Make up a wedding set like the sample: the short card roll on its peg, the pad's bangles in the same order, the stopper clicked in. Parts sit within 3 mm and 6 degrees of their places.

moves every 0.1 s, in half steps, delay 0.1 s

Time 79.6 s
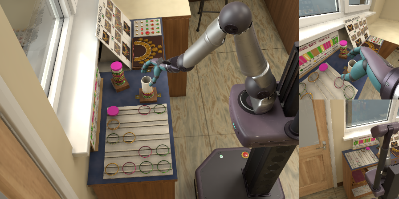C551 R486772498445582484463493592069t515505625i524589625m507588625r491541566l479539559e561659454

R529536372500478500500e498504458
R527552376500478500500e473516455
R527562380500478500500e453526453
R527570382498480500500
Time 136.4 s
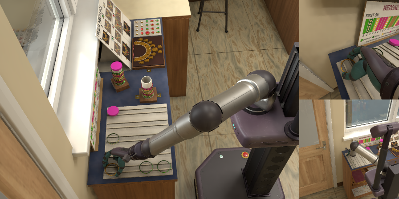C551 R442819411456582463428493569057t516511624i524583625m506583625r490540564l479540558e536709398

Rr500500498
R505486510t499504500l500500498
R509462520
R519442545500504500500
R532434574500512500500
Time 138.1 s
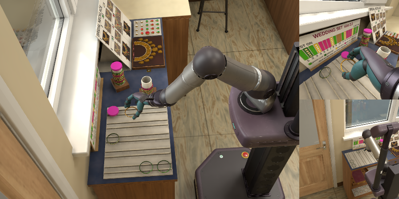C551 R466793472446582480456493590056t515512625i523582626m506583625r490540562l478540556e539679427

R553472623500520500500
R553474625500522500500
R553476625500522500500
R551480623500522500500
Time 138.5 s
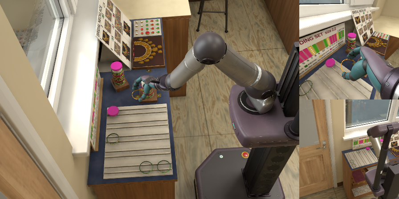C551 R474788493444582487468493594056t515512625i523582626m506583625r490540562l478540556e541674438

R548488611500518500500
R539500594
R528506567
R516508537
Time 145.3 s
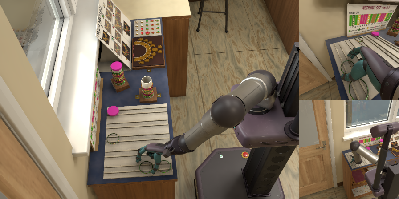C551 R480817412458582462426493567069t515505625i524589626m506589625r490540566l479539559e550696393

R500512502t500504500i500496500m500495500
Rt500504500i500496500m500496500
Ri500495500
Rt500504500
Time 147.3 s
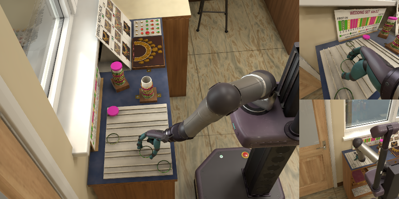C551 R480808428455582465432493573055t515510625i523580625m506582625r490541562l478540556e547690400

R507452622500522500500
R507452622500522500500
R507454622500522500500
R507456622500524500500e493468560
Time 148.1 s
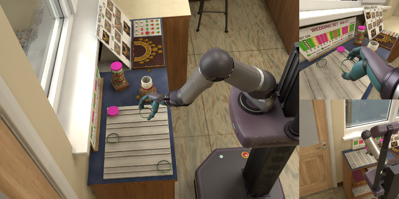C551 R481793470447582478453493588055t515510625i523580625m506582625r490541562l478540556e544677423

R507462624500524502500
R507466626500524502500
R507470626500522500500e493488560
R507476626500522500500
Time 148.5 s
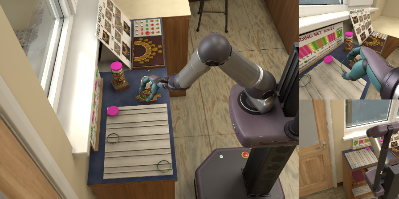C551 R482787492444582486466493594055t515510625i523580625m506582625r490541562l478540556e543672435

R507484620500522500500
R506502600
R504518576500508500500
R504520544
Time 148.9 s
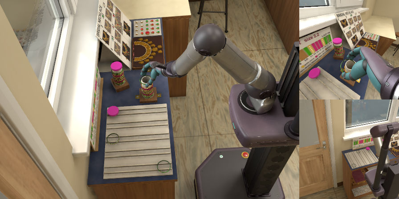C551 R482785511443582492476493597055t515510625i523580625m506582625r490541562l478540556e541672445

R503512520
hold
hold
hold
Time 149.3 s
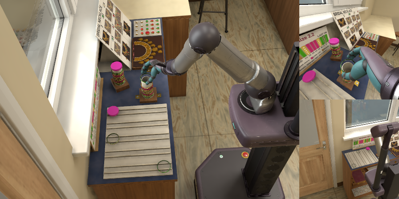C551 R483787515443582492477493597055t515510625i523580625m506582625r490541562l478540556e538674450

hold
R502510500
R502522498
R502532498
R502534498
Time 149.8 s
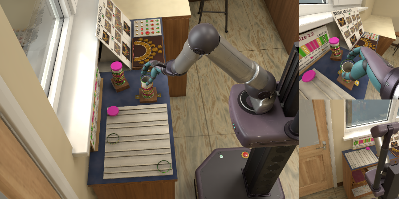C551 R483789515443582492477493597055t515510625i523580625m506582625r490541562l478540556e537675450

R502534500
R502534500t500503500
R502526502t500501500m500499500
R500516502t500499500i500501500m500501500
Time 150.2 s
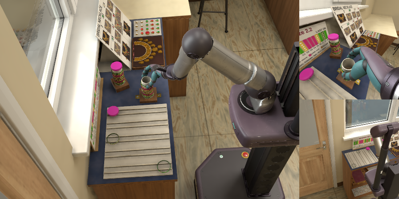C551 R483795515443582492477493597055t515510625i523580625m506582625r490541562l478540556e532680451

Rt500497500i500504500m500503500
R502500500t500496500m500503500
Rt500497500
Rt500499500i500503500m500502500r500500502l500500502
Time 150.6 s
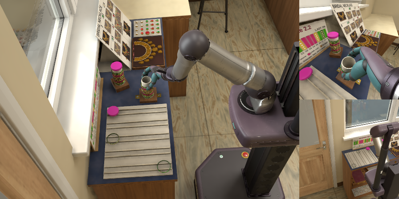C551 R482797515443582492477493597061t515508625i523583625m506584625r490541562l478540556e530682451

Rt500501500i500503500r500499503l501499503
R502494500t500498500i500505500m500504500e502500492
R500466498500498500500m500503500r500500502l500500501
R498434494500496500500r500500502l500500501
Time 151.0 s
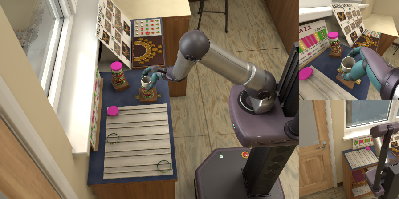C551 R482797515443582492477493597066t515506625i523587625m506588625r490540564l479539558e530682451

R489406481500490500500
R478398463500486500500
R462414436500482500500
R449440417500480500500
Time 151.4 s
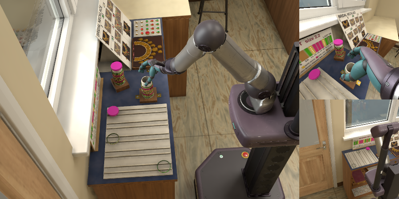C551 R480782511444582489471493595069t515505625i523589625m506589625r490540566l478539559e542671449

R440472401500480500500
R434496398500482500500e497510442
R436516395500482500500e479526439
R436532397500482500500
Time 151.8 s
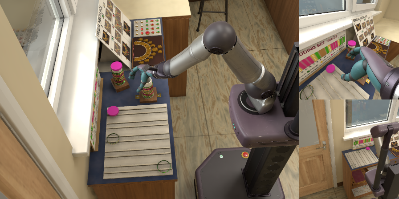C551 R470777494446582483460493592069t515505625i523589625m506589625r490540566l478539559e548667442

R438544401500482500500
R440550403500482502500
R443558407500480502500
R445564409500480502500
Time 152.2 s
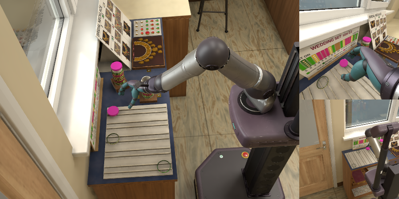C551 R459784476448582477451493587069t515505625i523589625m506589625r490540566l478539559e542674432

R447570413500482500500
R449576417500482500500
R452582425500482500500e452576465
R458586432498482500500e452580471
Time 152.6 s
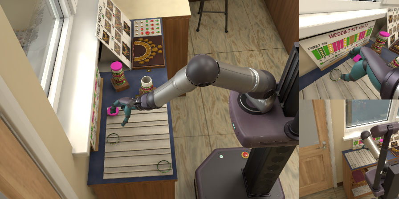C551 R449797460451582472441493581069t515505625i523589625m506589625r490540566l478539559e534685425

R469582450e458576474
R482570467498492500500e467566480
R493546484e479544487
Re492520492
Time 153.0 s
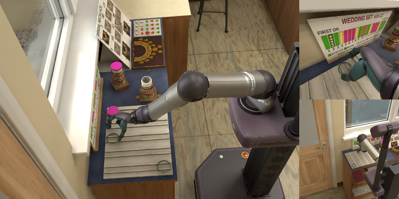C551 R444811452453582467436493576069t515505625i523589625m506589625r490540566l478539559e527697420

hold
hold
R492510498
R482520493
R482532493
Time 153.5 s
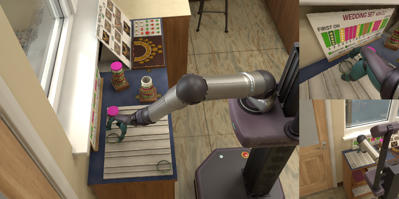C551 R444813451453582467435493576069t515505625i523589625m506589625r490540566l478539559e526700419

R490534497t500503500i500495500m500495500
R498526500
R502514502t500504500i500495500m500495500
Rt500503500i500496500m500495500
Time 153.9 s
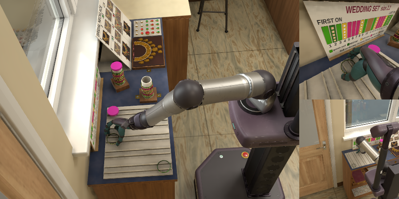C551 R441818450453582467435493576064t515507625i523585625m506585625r490540566l478539559e523706418

Rt500503500
Rt500503500
Rt500502500m500499500
Ri500499500r500500498l501500499
R502494504t499503500i500498500m500498500r500500497l501500498
R509472512
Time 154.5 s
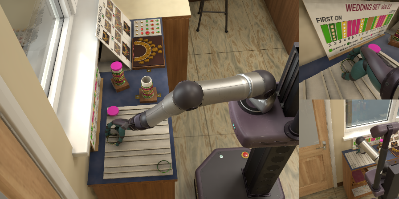C551 R441819450453582467435493576058t516509625i523581625m506582626r490540566l479539559e523707418

R517446525500504502500m500497500r500500497l500500498
R535426552500510502500t500503500i500499500m500497499r500501498
R552424577500518500500
R566430596500522500500m500497499
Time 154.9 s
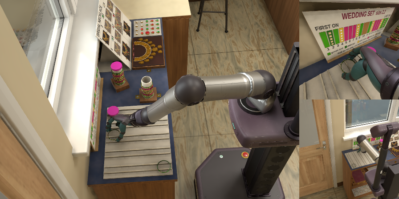C551 R443812453452582468437493577056t515509625i523579625m506582626r490540562l479539556e526700420

R570436604500524500500l500501499
R572440608500524500500
R574444610500526500500
R574446610500526500500e526452539
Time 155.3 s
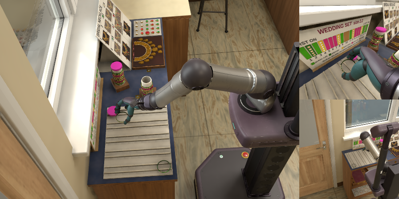C551 R454800471448582475448493585056t515509625i523579625m506582625r490541562l478540556e531688427

R574450610500526500500e526456539
R574452610500524500500e525458545
R576456612500524500500
R576460612500524500500
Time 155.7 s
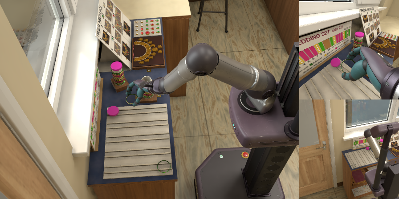C551 R467792490445582483462493592056t515509625i523579625m506582625r490541562l478540556e535680434

R574468610500524500500
R563484595500518500500
R552500577500512500500
R533506546
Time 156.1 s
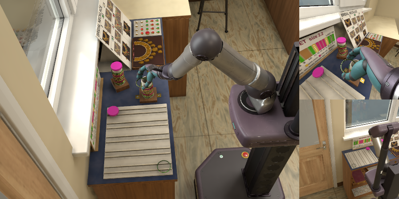C551 R479786509443582491475493596056t515509625i523579625m506582625r490541562l478540556e539674444

hold
hold
hold
hold
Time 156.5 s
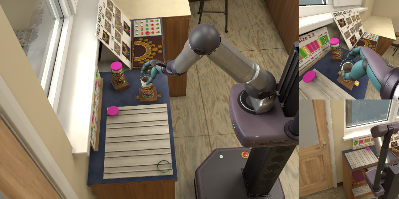C551 R483787515443582492477493597056t515509625i523579625m506582625r490541562l478540556e538674449

hold
R500510502
R500522502
R500530502
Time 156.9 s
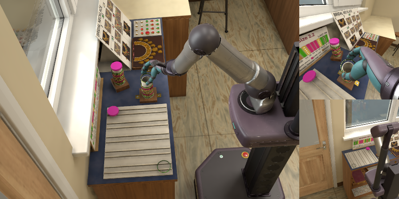C551 R483788515443582492477493597056t515509625i523579625m506582625r490541562l478540556e538675449

R500532502t501503500
R500532502e470532494
R502532500m500498500e472532494
R502524500t500501500m500499500e478526493
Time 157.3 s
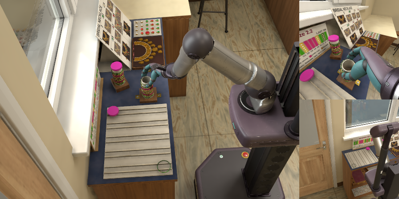C551 R482794515443582492477493597056t516509625i523579625m506582625r490541562l478540556e533679450

R502514500t499499500i500501500m500501500e488514499
Rt499496500i500504500m500503500e494504500
Rt499497500
Ri500504500m500503500
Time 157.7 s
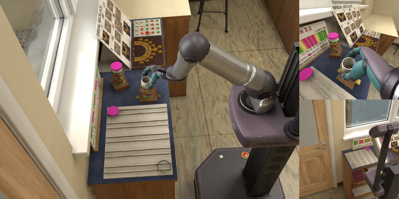C551 R482796515443582492477493597060t515507625i523581625m506584625r490541562l478540556e530682449

Rt500501500i500504500r500500502l500500502
Rr500499503l501499503
R502494500t500499500i500505500m500503500r500499503
R504464498500498500500r500500502l501499502
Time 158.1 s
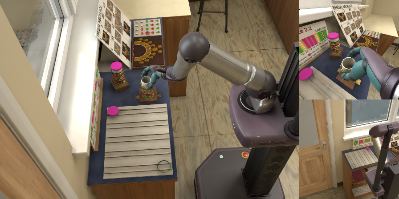C551 R482796515443582492477493597064t515507625i523586625m506586625r490541564l479540558e530682449

R504430494500494500500
R507398478500488500500r500500501l500500501
R510390459500484500500
R516402429500482500500
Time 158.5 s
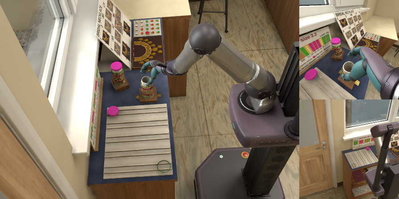C551 R483784513443582490473493596068t515505625i523589625m506588625r490540566l479539559e538674449

R519424405500480500500
R522456387500480500500
R523482377500480500500e567476444
R523506375500480500500e543492440
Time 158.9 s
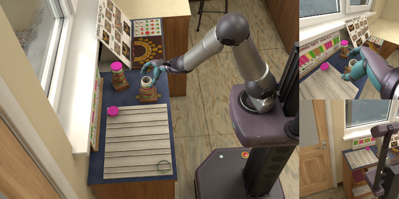C551 R486772496445582484462492592068t515505625i523589625m506588625r490540566l479539560e558661444

R523520375500480500500e527502438
R523532377500480500500e511508439
R523540379500480500500e501516438
R523548380498480500500e490522434
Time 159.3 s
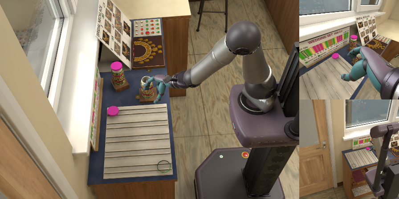C551 R490776474447582478451492587068t515505625i523589625m506588625r490540566l479539560e563661433

R523552382498480500500
R524556384498480500500
R524560386500482500500
R522564389500482500500
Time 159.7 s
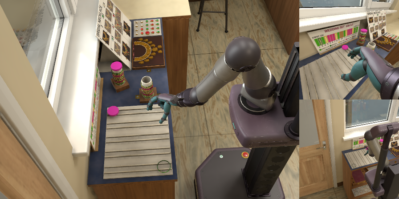C551 R494785453450582472442492581068t515505625i523589625m506588625r490540566l479539560e562666421

R522566389500480500500e489558412
R522568391498480500500e491564414
R522570393498480500500e497568416
R520572397498480500500e499570420
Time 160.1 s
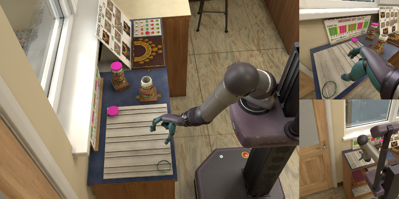C551 R497797434454582466433492574068t515505625i523589625m506588625r490540566l479539560e560676406

R519574403500482500500e502572426
R517568419500486498500e506568434
R514558437e509558445
R510538463e508538465
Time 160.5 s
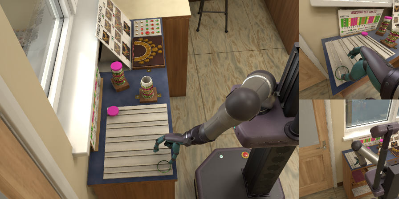C551 R501809417457582462426493567068t515505625i523589625m506588625r490540566l479539560e560688393

R505518484e505518484
Re502506496
hold
hold
R494510494
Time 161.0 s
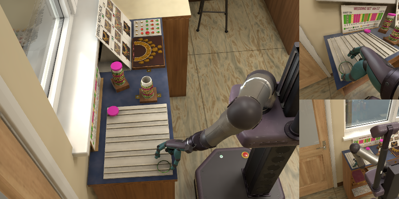C551 R501813414458582462426493566068t515505625i523589625m506588625r490540566l479539560e561693389

R489520489
R489532489
R494532494t500503500i500495500m500495500
R498524500
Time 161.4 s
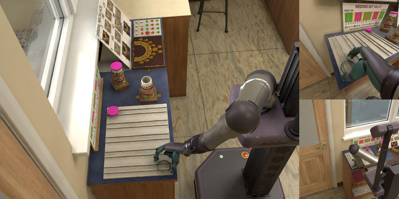C551 R500816412458582462426493566068t515505625i523589625m506588625r490540566l479539560e560696387

R500514502i500495500m500495500
Rt500503500i500495500m500496500
Rt500503500
hold
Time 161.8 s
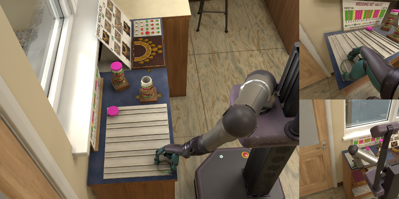C551 R499819412458582461426493566059t516508625i523582625m506582625r490540566l479539560e558699386

Rt499503500
Rt499501500i500499500
R502496504t499502500m500498500r500500498l500500498
R499478516i500498500m500497500r500500497
R496460534500502502500t500503500l501500497
R492446565500508502500r500501498l501501498
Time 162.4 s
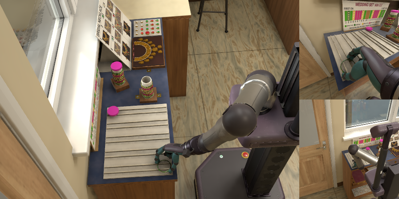C551 R499817413458582462426493567056t515509625i523579625m506581626r490540564l478539558e558699386

R489444593500514500500i500499500
R486446611500520500500t500503500e471454558
R485450619500522500500i500499500r500500499e469458562
R485452621500522500500e470460564
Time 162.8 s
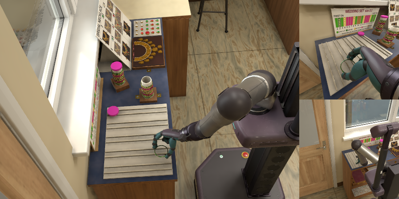C551 R497808428455582465432493573055t515509625i523578625m506581626r490541562l479540556e554690395

R485452621500524500500e470460570
R485452621500524502500e474460572
R485454621500524502500e478462573
R485454623500522500500e482464575
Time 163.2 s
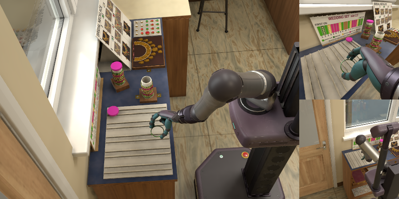C551 R493800449450582472442493581055t516509625i523578625m506581626r490541562l479540556e549683407

R485456623500522500500
R485456623500522500500
R485460623500524500500
R485460623500524500500
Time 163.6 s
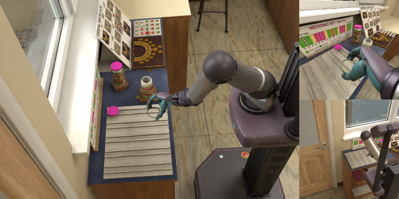C551 R490793470447582478453493588055t516509625i523578625m506581626r490541562l479540556e546677420

R483462625500522502500e492480565
R483464625500522502500
R483468625500522500500
R485476625500524500500
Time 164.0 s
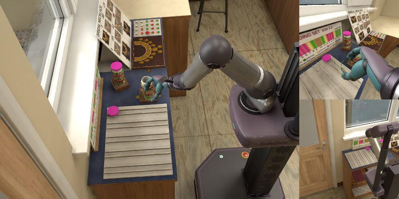C551 R487787492444582486466493594055t516509625i523578625m506581626r490541562l479540556e544673432

R485484621500522500500
R488502601500516500500
R490518577
R496520544
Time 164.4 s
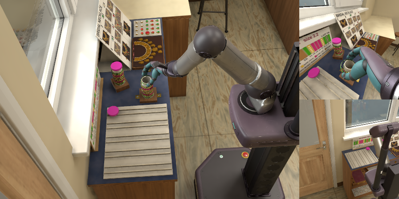C551 R483785511443582492476493597055t516509625i523578625m506581626r490541562l479540556e541672444

hold
hold
hold
hold
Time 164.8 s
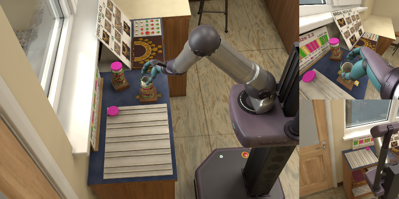C551 R483787515443582492477493597055t516509625i523578625m506581626r490541562l479540556e538675448

hold
R500512500e483516491
R498526500e469528492
R498538500t501504500m500497499e462538494
R500540500t501503500e466536500
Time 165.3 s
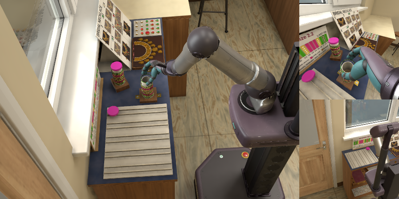C551 R483789515443582492477493597055t516509625i523578625m506581626r490541562l479540556e535677447

R502530500t500501500m500499500e476528501
R502516502t499499500i500501500m500501500e486516501
Rt499496500i500504500m500504500e494506500
Rm500504500
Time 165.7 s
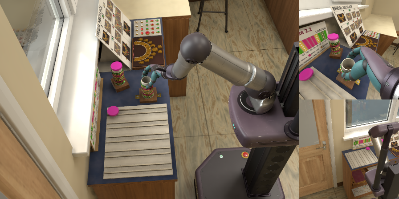C551 R482795515443582492477493597056t516509625i523578625m506582626r490541562l479540556e531682447

Ri500504500m500504500
Rt500501500i500506500r500500502l500500502
hold
R498496498t500500499i500505500m500502500l500499502
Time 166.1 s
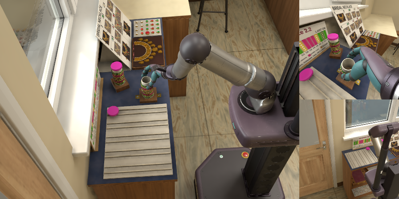C551 R482795515443582492477493597064t515506625i523583625m506586625r490541562l479540556e531682447

R481484487500496500500t500499500r500500502
R458472472500490500500l500500501
R432472458500484500500l500500501
R413484447500478500500r500499501
